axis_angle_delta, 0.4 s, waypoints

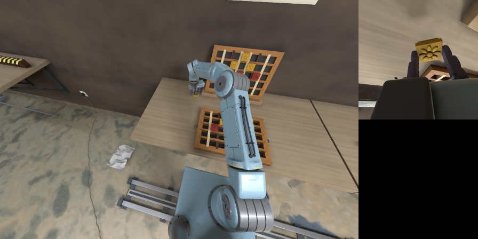R 675 268 67, 1 -1 -100, 55 -84 1, 43. Base. Camera 11 202 656, 57 14 -81, 24 -97 0

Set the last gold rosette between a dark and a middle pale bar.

position: -12.9 -9.6 2.0; rotation: 0.02 0.01 -1.00 15.0; gripper: 3.3
base: 0.0 0.0 0.0
